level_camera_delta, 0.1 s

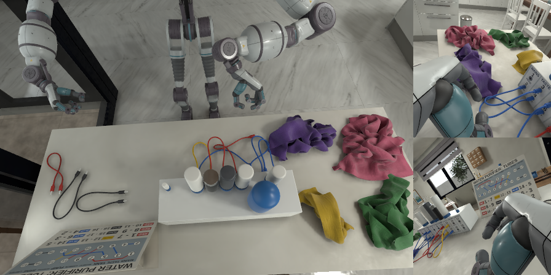R -599 789 555, 90 42 -4, 3 -17 -98, 11, tips 24 36 133, 26 81 135, 8 54 93. L 130 777 498, -11 78 -61, -99 -13 1, 11, tips 24 -36 133, 26 -81 135, 9 -55 93. Base. Camera 970, -5 90 43, 100 5 0

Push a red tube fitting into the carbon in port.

R500500500t500500500i500501500m500500500 L500500500500500500501t500500500i500500500m500500500 B501530502
